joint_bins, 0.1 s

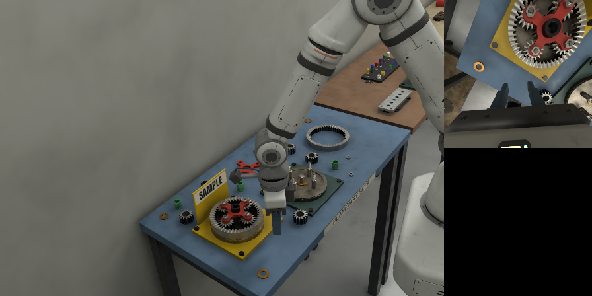R joints -20 28 126 -1 27 -2, 448 143 68, -1 -1 -100, 40 -92 1, 41. Torso joints 538. Base. Camera 143 882 814, 42 -72 -54, -89 -44 -11

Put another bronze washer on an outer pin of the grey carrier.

117 134 122 128 129 139 94 128 128 128 128
